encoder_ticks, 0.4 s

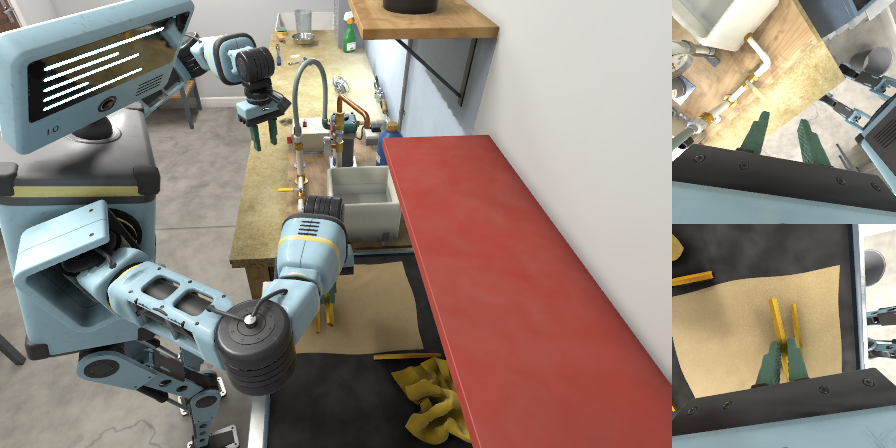R joints 118 60 -101 115 -89 98 -16, 412 -336 58, -8 -20 -98, -94 33 1, 11. L joints 129 28 -89 102 111 -97 -1, 429 98 210, 0 0 -100, -97 -25 0, 41. Torso joints 474. Base. Camera 201 -816 746, 32 67 -67, 90 -43 0
3387,2735,898,3362,1031,3161,1865,11,3520,2371,1038,3203,3316,941,2041,41,474,0,0,2048

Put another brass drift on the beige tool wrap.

3347,2703,890,3359,1007,3124,1919,0,3520,2371,1038,3204,3316,942,2042,41,474,0,0,2048
